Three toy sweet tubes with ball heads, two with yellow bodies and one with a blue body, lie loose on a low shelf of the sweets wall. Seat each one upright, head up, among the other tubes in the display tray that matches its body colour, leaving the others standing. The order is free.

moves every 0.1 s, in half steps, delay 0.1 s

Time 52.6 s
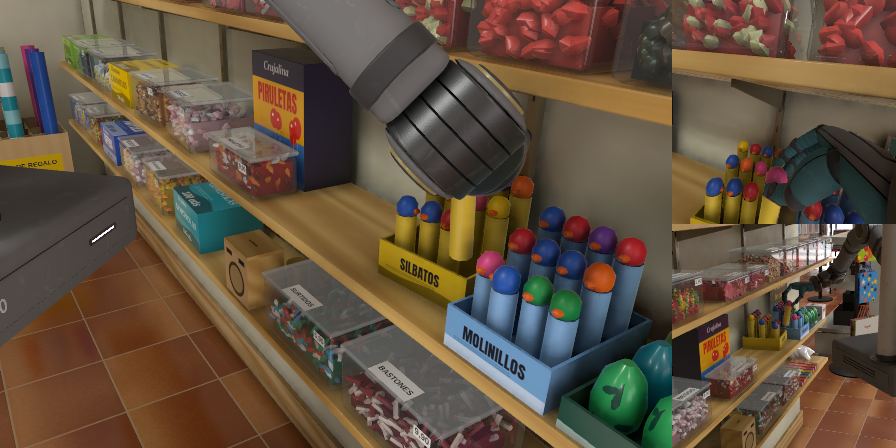C525 R531545379488571569583469547018t512523604i518553606m503554605e456477353

R514502500514506500500
R519508514505504504500
R520514530491500508500
R515520533486498507500
R508524523486498505500t503515496i499488496m500497499
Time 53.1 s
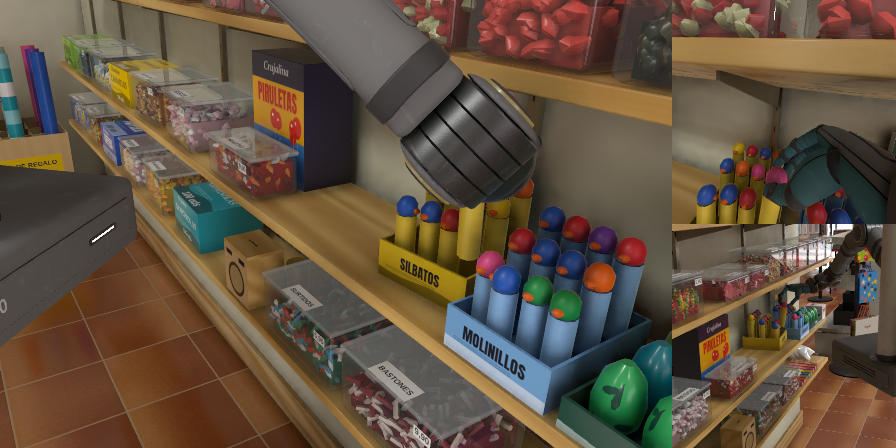C525 R535547383487570570584471545018t512523604i518553606m503554605e458480354

R505526514488498503500
R504524509491498504500
R503524508492498503500
R502524506492500503500
R501524504491500501500
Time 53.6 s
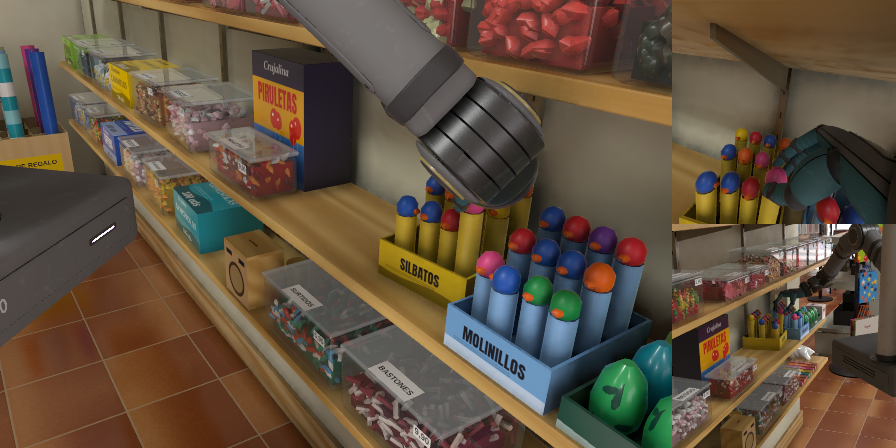C525 R536553386484575564584477549018t513523604i518553606m503554605e460482357

R499524503494500502500
R499524503494500502500
R498524501
R498522501496500501500
R499518498
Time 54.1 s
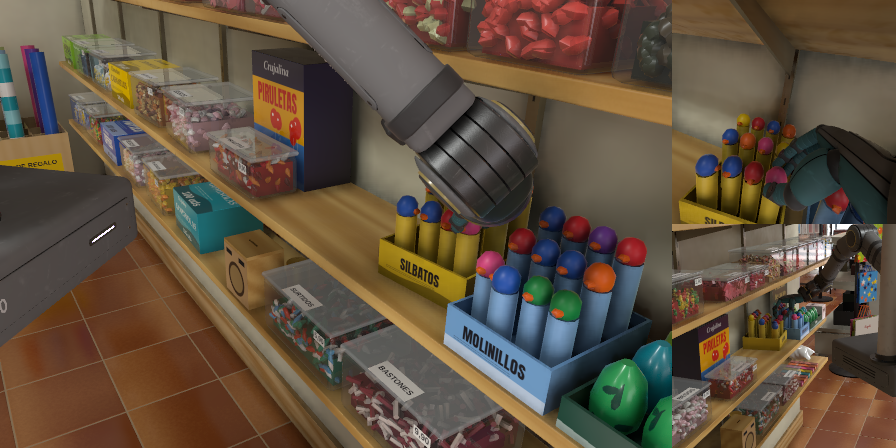C525 R536560387483578560585481550018t513523604i518553606m503554605e462484358

R500510500
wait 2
Rt501511497i499490497m500498500
Rt500504499i500497499m500499500
Rt500499500i500501500m500501500
Rt500499500i500501500
Rt500498500i500502500m500502500
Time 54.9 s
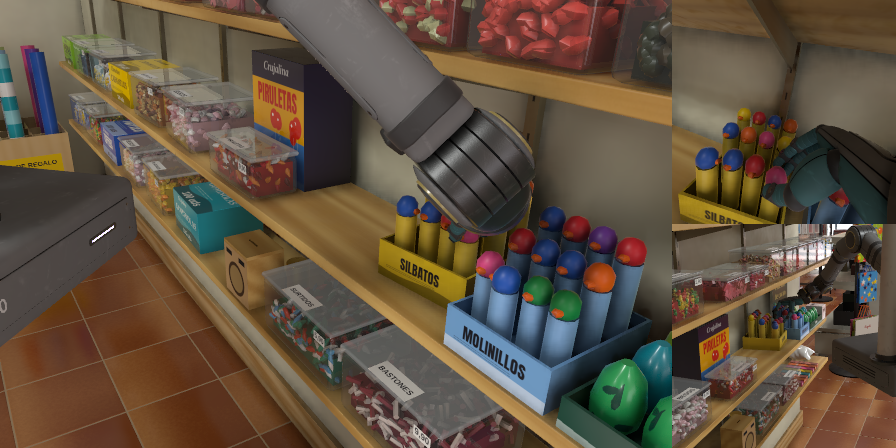C525 R536561387483579559585481550021t513521605i518555606m503555605e462485358

Rt500498500i500502500m500503500
Rt500496500i500504500m500504500
Rt500498500i500504500
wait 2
R499498498
R499492498
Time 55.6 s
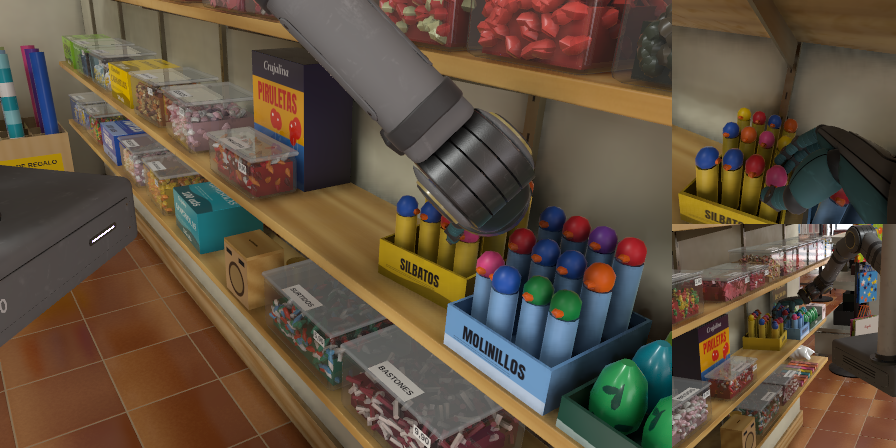C525 R536562387483579559585481550028t513519605i518560606m503559605e462485358

R501484497502500499500
R499480496
R498476494503500498500
R497472492503500498500
R494470492505500497500
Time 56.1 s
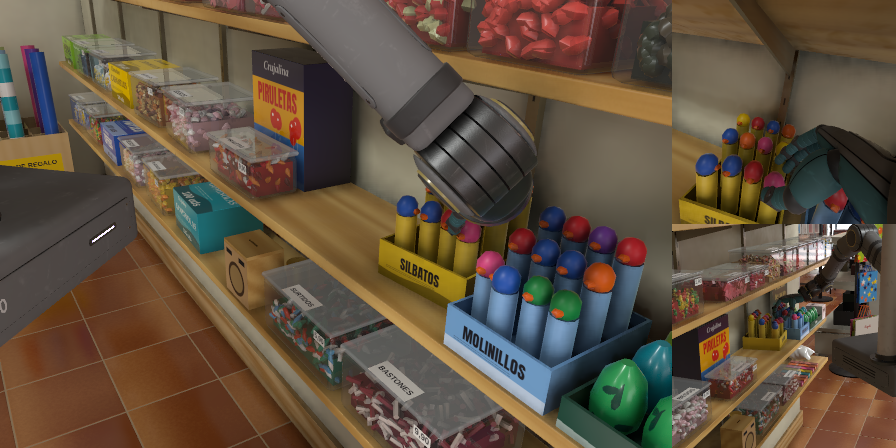C525 R536558386483578560585480549029t513519605i518560606m503559605e461483358

R496478493
hold
hold
hold
R484488487504502499500t500499500i499502499m500502500
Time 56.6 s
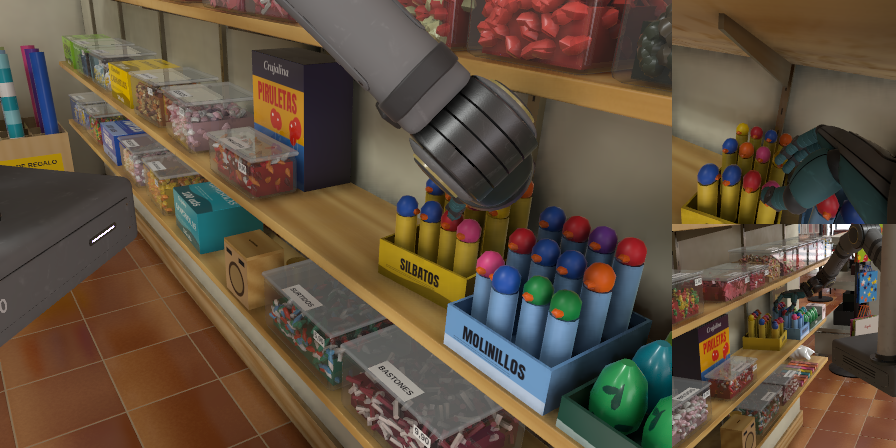C525 R535554385484577562584478549029t513519605i518560606m503559605e460481357

R465478473508502497500t500493500i499507499m500508500e481474493
R442478460508500497500t500490500i500510500m500510500
R425486454508498497500t500492500
R415492449507498500500i500504500
R412496448507498500500
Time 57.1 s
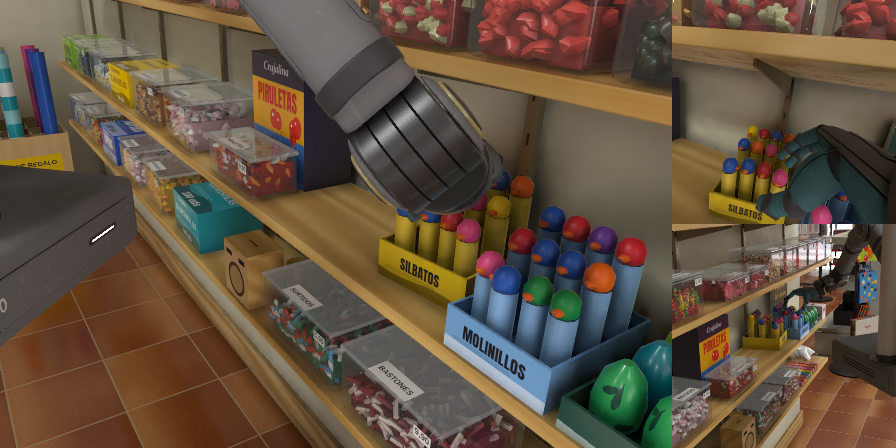C525 R524551378486574566584474547047t513510605i518569606m503569605e455475355

R412498448506498501500
R413500450506498501500
R422500456506498501500
R438498465
R463498477
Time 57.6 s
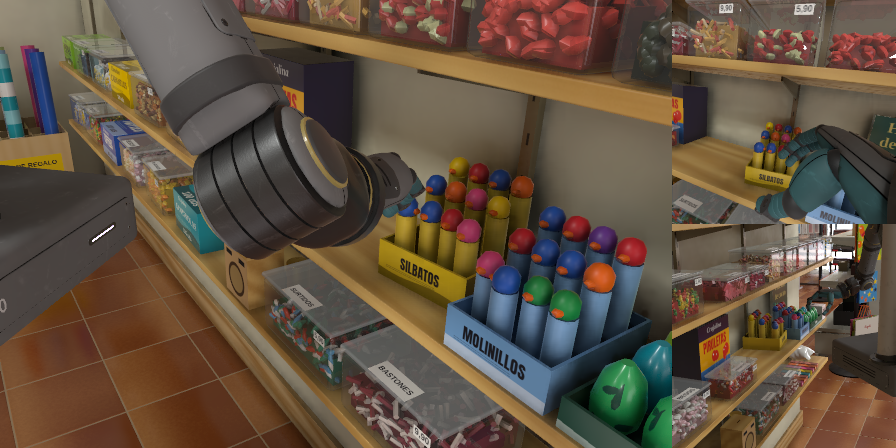C525 R504550367486571569584471546048t513509605i518570605m503570605e447469350

hold
hold
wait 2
R500500500
R500502500
hold
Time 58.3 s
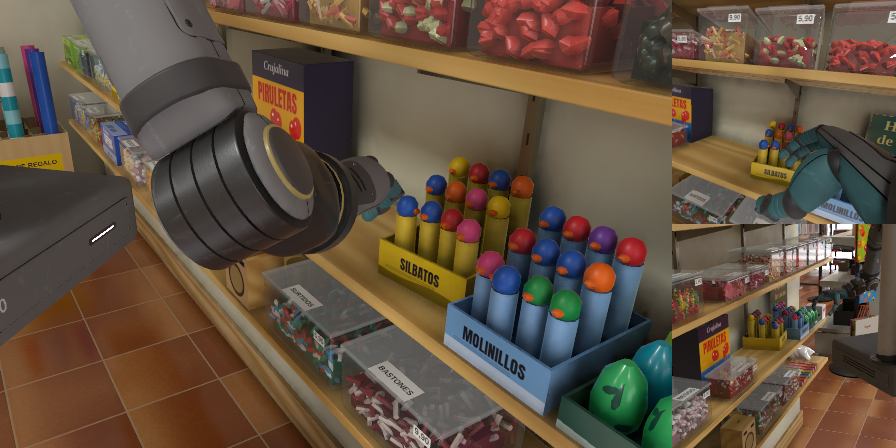C525 R501550365485571569584472547048t513509605i518570605m503570605e445468349

hold
hold
hold
hold
hold
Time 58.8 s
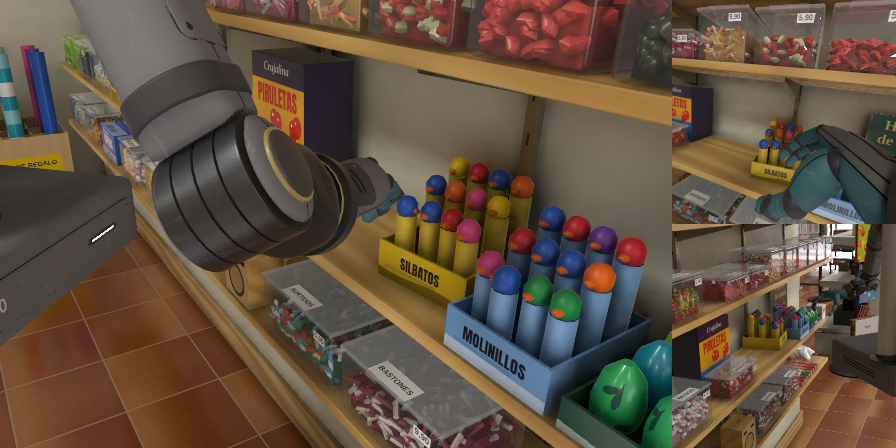C525 R501550365485571569584472547048t513509605i518570605m503570605e445468348

hold
hold
hold
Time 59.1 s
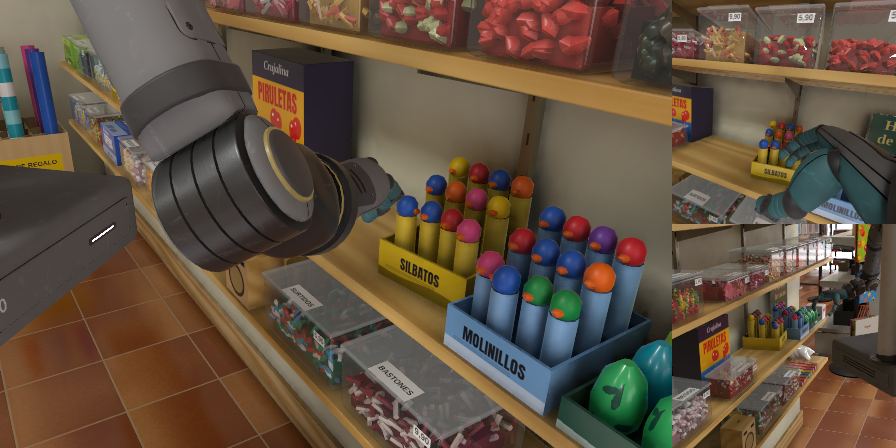C525 R501550365485571569584472547048t513509605i518570605m503570605e445468348

hold
hold
hold
hold
hold
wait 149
done
